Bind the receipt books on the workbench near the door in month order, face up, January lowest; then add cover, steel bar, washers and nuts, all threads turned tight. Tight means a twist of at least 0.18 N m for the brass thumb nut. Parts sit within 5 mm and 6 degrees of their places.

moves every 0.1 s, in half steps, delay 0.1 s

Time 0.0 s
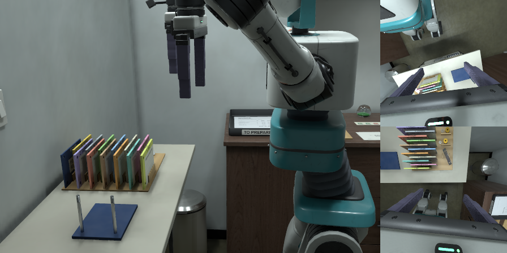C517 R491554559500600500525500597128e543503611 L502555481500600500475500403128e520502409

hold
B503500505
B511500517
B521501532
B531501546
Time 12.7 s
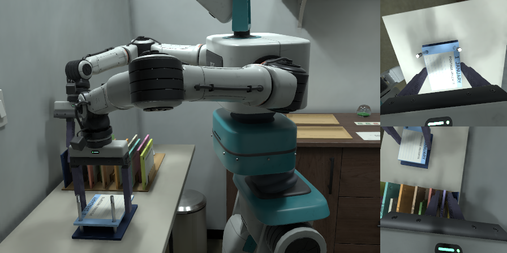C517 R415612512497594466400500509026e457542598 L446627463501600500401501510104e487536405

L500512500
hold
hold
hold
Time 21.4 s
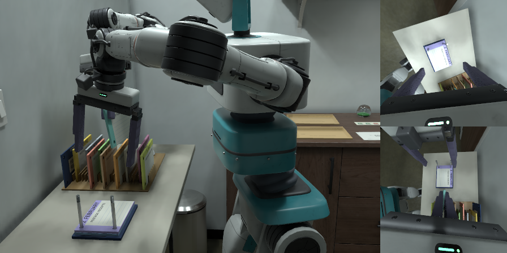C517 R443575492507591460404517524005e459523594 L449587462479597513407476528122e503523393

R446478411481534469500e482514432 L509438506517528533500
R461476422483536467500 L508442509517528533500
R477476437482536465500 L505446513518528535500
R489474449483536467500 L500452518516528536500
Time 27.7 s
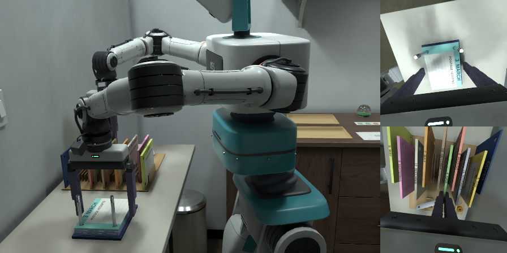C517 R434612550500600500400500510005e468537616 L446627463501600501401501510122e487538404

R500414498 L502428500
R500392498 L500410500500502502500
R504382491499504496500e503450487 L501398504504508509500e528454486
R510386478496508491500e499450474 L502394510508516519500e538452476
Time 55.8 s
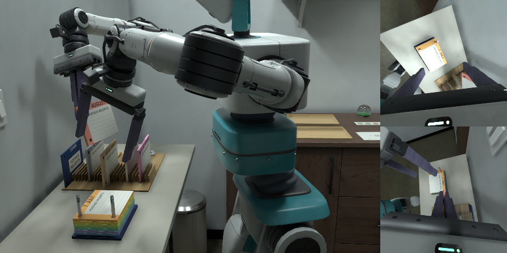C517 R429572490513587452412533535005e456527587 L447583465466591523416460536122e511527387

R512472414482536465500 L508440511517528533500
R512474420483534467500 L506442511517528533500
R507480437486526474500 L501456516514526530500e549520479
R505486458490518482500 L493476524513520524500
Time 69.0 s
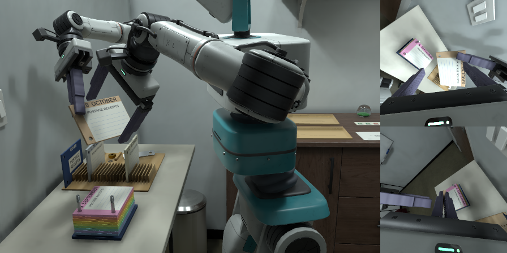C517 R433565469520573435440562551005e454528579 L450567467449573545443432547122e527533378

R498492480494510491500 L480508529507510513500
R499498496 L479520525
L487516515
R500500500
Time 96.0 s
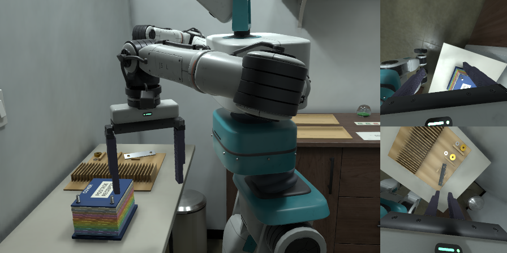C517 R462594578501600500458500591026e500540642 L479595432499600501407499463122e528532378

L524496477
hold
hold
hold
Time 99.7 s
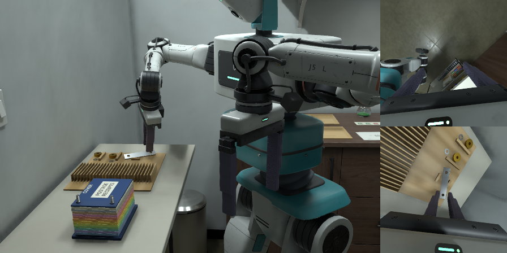C517 R460623570487593535468463587026e470545620 L528595414500600500430500429122e596536383

R499506504485498494500
R499508506473500490500
R499510506465500487500
R501512506465500487500
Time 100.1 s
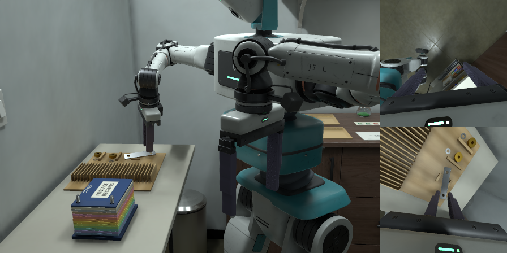C517 R459624571492597523466475591026e480549628 L528595414500600500430500429122e596536383

R499514506469500488500
R499520504481498493500
R500526500492500497500
R501522494498508500500
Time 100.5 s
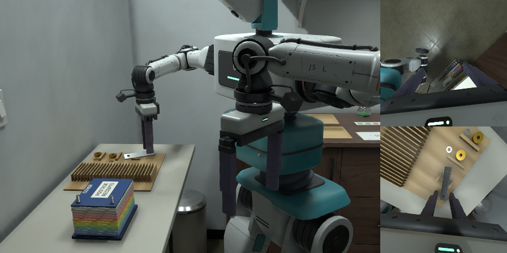C517 R459627572500600502465498594036e497555636 L528595414500600500430500429122e596536383

R502512488500516500500
R504504484500520500500
R504500484500522500500
R504500484500520500500
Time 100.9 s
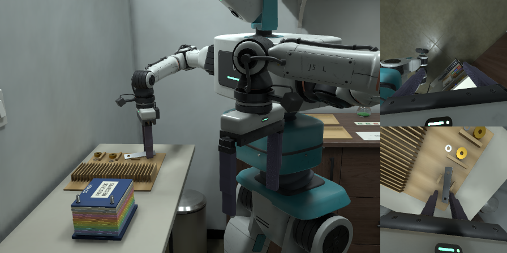C517 R460631570500600500475500597036e495554635 L528595414500600500430500429122e596536383

R502500486500516500500
R501500492500510500500
hold
R499500506
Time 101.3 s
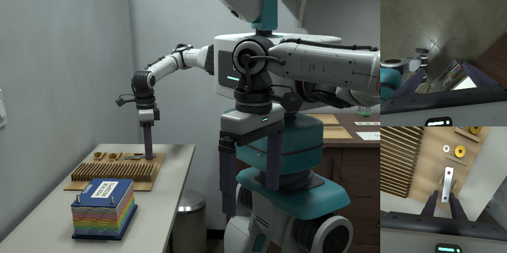C517 R460630567500600501487499599036e492553634 L528595414500600500430500429122e596536383

R498500512
R499500510
hold
hold
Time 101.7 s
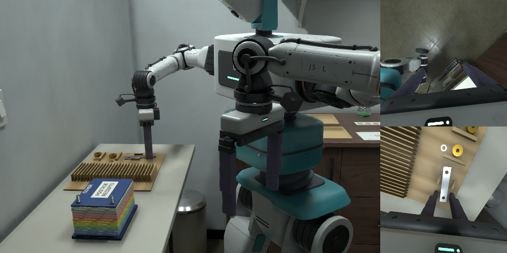C517 R460630569500600500487500599036e494553635 L528595414500600500430500429122e596536383

hold
R498502500500496500500
R494502499500494500481
hold
hold
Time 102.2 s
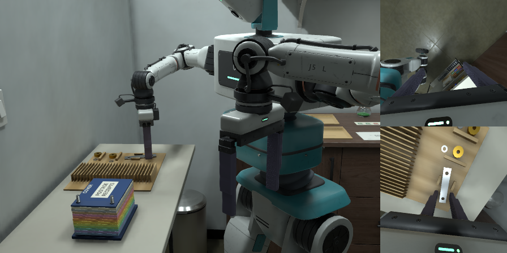C517 R459631569500600500484500599036e493553635 L528595414500600500430500429122e596536383

hold
hold
hold
R500496498
R501476496e502508500
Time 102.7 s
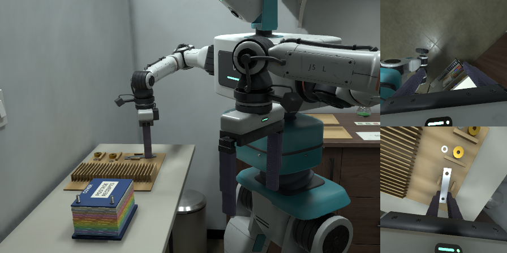C517 R459631569500600500484500599021e493553635 L528595414500600500430500429122e596536383

R498452488
R496440455500502500500
R495438421500506500500
R493438400500508500500
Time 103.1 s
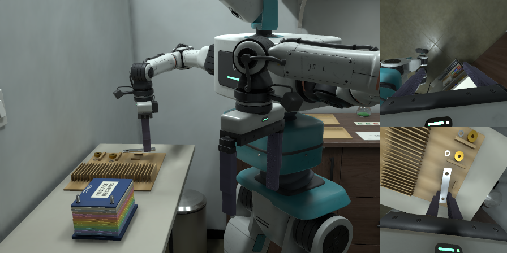C517 R459622564500600500485500599021e489552633 L528594414500600500430500429122e596536383

R493438392500508500500
R493440388498508500500e408428407
R493442386498508500500
R491446386498510500500
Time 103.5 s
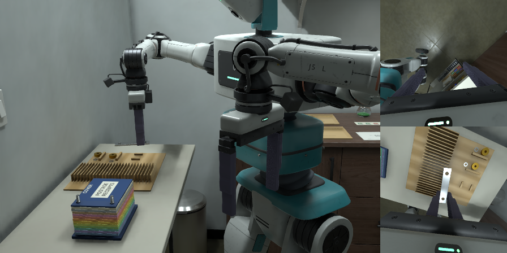C517 R457608541500600501491499600021e465538615 L528595414500600500430500429122e596536383

R492452384498510500500
R492460380498508500500
R492468378498508502500e470460381
R491480376498510502500e480468380
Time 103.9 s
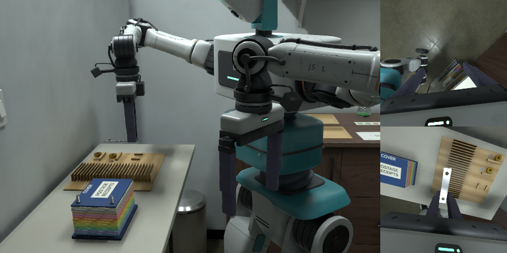C517 R456597515501600501498499600021e453526589 L528595414500600500430500429122e596536383

R491488376498510502500e488480379
R491500376498508502500e496492380
R489510373498508502500e504502379
R487516375498506502500e512512381
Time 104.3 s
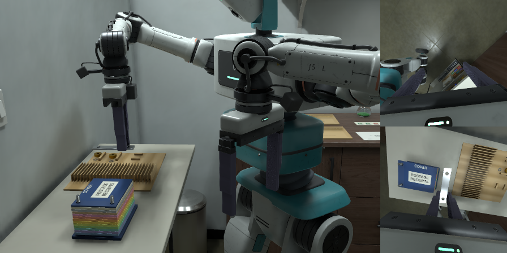C517 R454594490501600501505499600021e450521561 L528595414500600500430500429122e596536383

R489520377498506502500e520520384
R488522379e530528385
R489524387e537532392
R491534420e530532425
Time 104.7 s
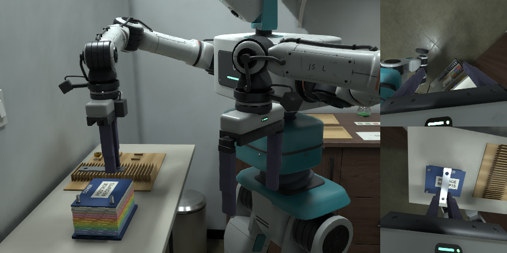C517 R453598462501600501510499599021e455525533 L528594414500600500430500429122e596536383

R492542456
R490528485
R494510497
R498500502
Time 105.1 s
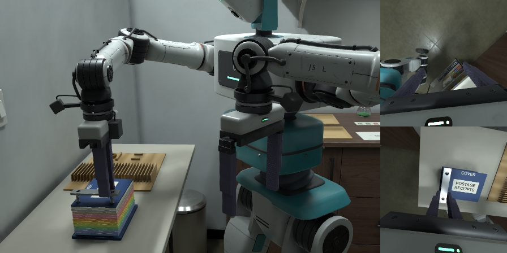C517 R452605447500600500510500599021e460531521 L528595414500600500430500429122e596536383

hold
hold
hold
R498498502
hold
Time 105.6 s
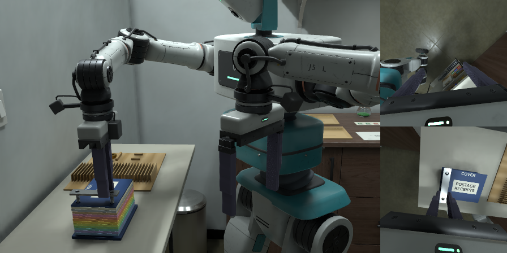C517 R451605447500600500510500599021e459531521 L528595414500600500430500429122e596536383

hold
R500500500
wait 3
R498502502499500496500
hold
R498502500
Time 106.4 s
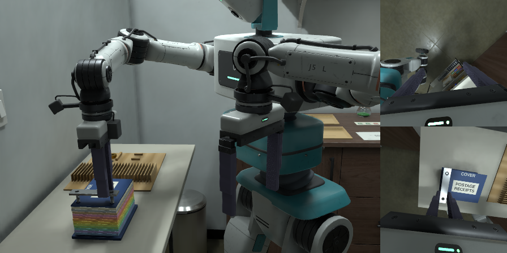C517 R451606447501600500510500599021e459532522 L528595414500600500430500429122e596536383

R502506500
R502508500
R500510500
R498510500
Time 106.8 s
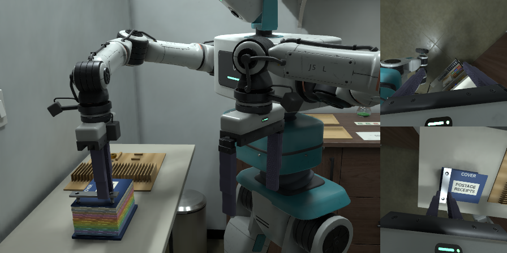C517 R451606447502600500510500599021e459532522 L528595414500600500430500429122e596536383

R498510500
R498508500
R498508500
R498510500
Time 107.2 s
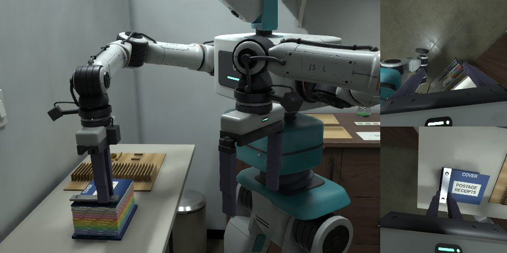C517 R451609447502600500510500599021e459534522 L528595414500600500430500429122e596536383

R498510500
R500510500
R500508502
R500498500
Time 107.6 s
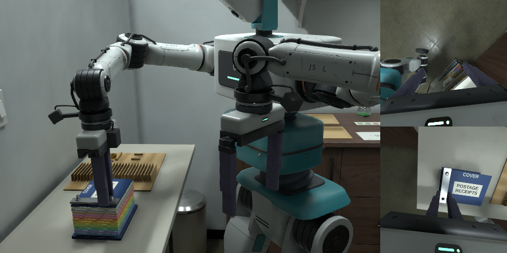C517 R451611447502600500510500599021e458535522 L528595414500600500430500429122e596536383

hold
R500498500
hold
hold
hold
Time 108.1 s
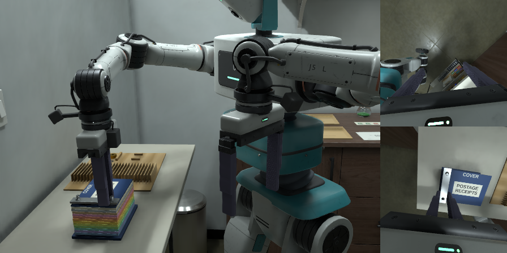C517 R451611447502600500510500599021e458535522 L528595414500600500430500429122e596536383

R498502500
R498504502
R498506502
hold
hold
R500500500500500500500
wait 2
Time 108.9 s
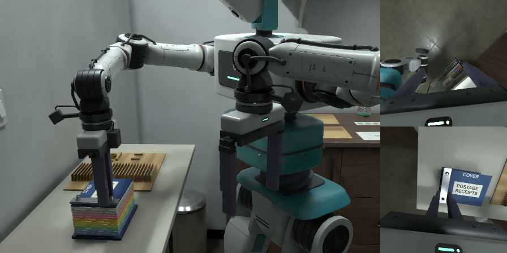C517 R451611447502600499510500599021e458535522 L528595414500600500430500429122e596536383

hold
R498500500500500500512
hold
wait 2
R502494500
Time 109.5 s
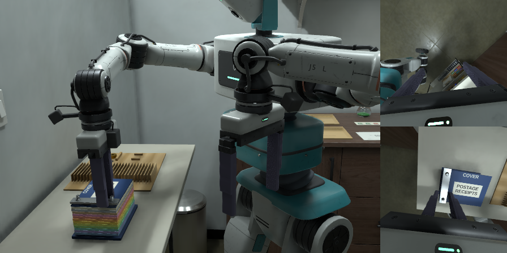C517 R451611447502600499510501599033e458535522 L528595414500600500430500429122e596536383

R501476504
R497462520500498500500
R489460553500488500500
R480466584500478500496
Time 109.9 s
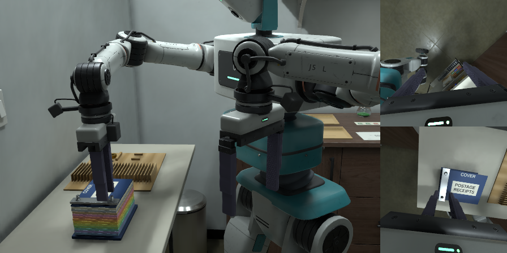C517 R451606449502600499509501600033e457532524 L528595414500600500430500429122e596536383

R478474604500472500500e464476600
R479480612500470498500e471478609
R478482614502468498500
R478486616502466500500
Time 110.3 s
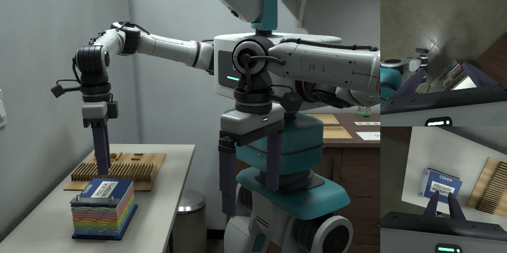C517 R446600471501600499490501599029e450527546 L528595414500600500430500429122e596536383

R476492618502466500500
R476500618502466500500e503506611
R478508616502464500500e510512606
R478514616502464500500e516520605
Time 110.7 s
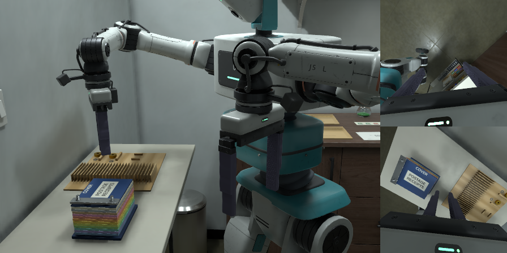C517 R441598496501600499464501593029e448527572 L528595414500600500430500429122e596536383

R476524614502466500500e522528602
R477532612502466500500e529530595
R479538610502468498500e534532587
R477542608502470500500e541532584
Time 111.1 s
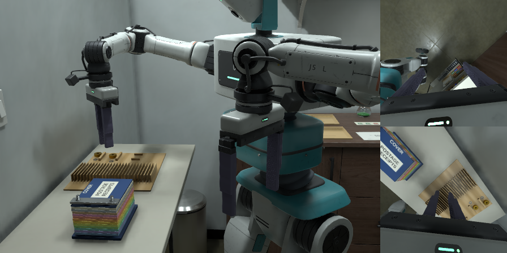C517 R436603522500600499440501580029e454533595 L528595414500600500430500429122e596536383

R477546608502472500500
R480546604502478500500
R480546600
R482546586
